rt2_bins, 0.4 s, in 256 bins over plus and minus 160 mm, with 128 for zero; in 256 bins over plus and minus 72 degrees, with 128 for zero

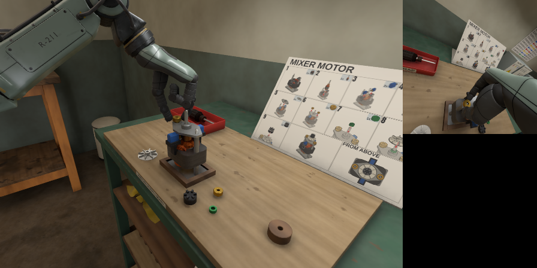R 619 156 157, 0 0 -100, 99 -16 0, 9, tips 19 36 148, 21 75 150, 8 54 76, -13 51 68. Camera 524 -346 350, 27 86 -43, 96 -29 2

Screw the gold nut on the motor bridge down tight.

0 129 129 128 128 127 185 224 129 126 128 128 131 128 128 127 133 128 127 136
